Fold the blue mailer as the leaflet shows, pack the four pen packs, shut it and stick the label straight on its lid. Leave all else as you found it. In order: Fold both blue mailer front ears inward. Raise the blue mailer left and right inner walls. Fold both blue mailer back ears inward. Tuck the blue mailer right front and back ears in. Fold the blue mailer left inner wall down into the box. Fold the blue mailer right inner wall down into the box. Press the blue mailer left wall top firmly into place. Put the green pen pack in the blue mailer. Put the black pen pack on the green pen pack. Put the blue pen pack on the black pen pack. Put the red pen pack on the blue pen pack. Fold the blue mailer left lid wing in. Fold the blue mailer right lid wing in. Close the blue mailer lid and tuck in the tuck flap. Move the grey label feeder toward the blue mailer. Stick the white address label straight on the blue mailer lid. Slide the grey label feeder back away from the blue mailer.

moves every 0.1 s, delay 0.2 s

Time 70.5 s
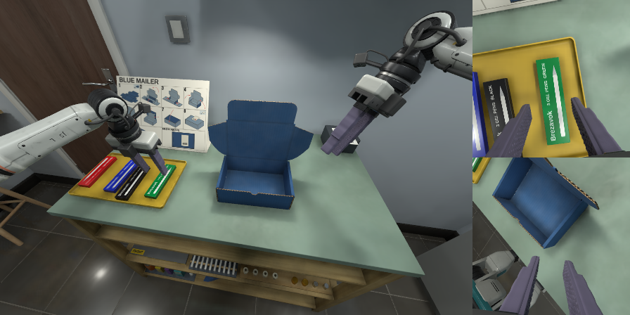C542 R560572337454587482587548509036e603525275 L429612353503599516598500482060e381557284 E510542

R495483513471542502500 L501499500500500500500
R495484513471542502500
R495483513471543502500
R495483513471543502500
R496483513471542502500
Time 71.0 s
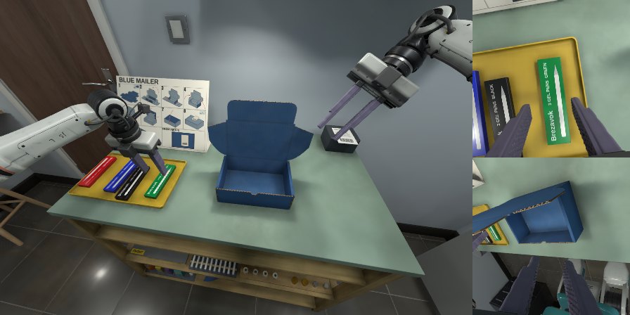C542 R557563344436575482560534427036e590526283 L429612353503599517598500483060e381557284 E510542

R496483513472541503500
R497488509481528502500
R499495503493511501500 L500500500
hold
hold
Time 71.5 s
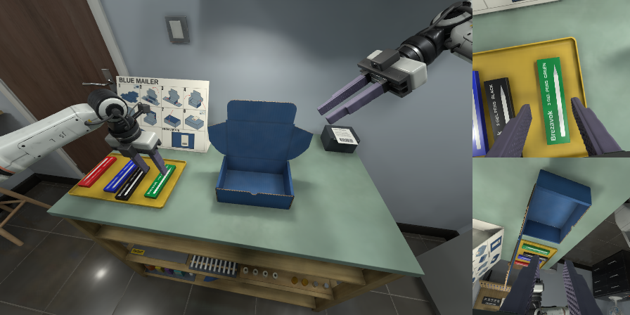C542 R555556349426567494508499400036e595525280 L429612353503599517598500482060e381557284 E510542

hold
hold
hold
L500500499
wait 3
R501512490512482498500 L510488498498521501472
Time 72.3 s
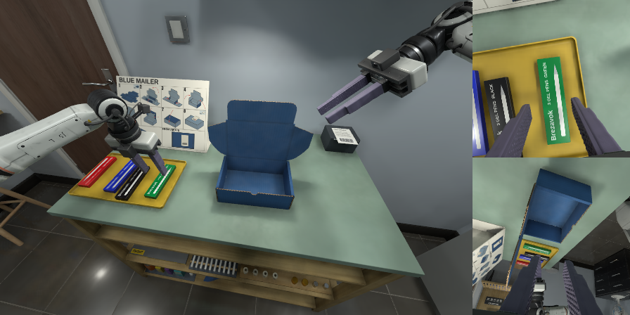C542 R555556349426567494508500400036e596525280 L429612353503599517598500482060e381557284 E510542

R501524481525464497500 L519476495496541502500
R501528478528458498500 L524474494496547502500
R500527478528458498500 L526477493496548503500
R496527479529458497500 L528482492498549504500
R491528482529458497464e515501489 L531486492502549505500
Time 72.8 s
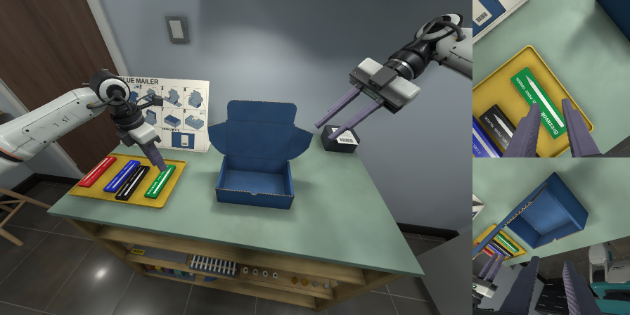C542 R555569339439577481567538436036e600528278 L441600350507600506558501418032e387554291 E510542

R484526487528458498500e508502494 L531490492508547506500
R477523492528458498500 L531493492513545507500
R473521497529459498500 L531495492516545509500
R471518501529459498500 L532495493518544510500
R470515503528458497500 L533497494518543512500
